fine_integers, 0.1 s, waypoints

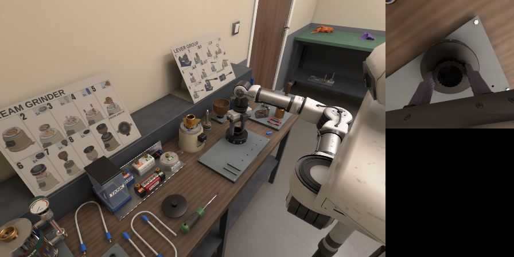R 638 -328 46, -1 1 -100, -35 -94 0, 57. Base. Camera 262 440 697, 52 -60 -61, -76 -64 -2
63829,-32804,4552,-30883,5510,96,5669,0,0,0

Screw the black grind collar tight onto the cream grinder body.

63829,-32804,6552,-30851,5612,84,4687,22,13,3
